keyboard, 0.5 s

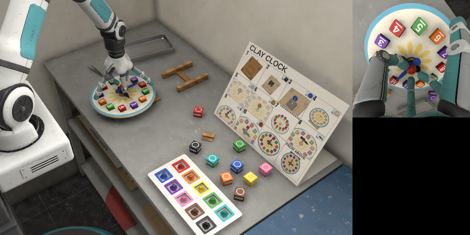R -237 977 1210, 0 100 0, -34 0 94, 29, tips 0 -22 132, 106 -34 135, 13 18 132, -14 18 132, -107 -35 134. Base. Camera 1838, -2 69 73, 100 3 0

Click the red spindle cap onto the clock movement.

> r28 s2 e1 index 4 -2 -3 little -2 -1 -2
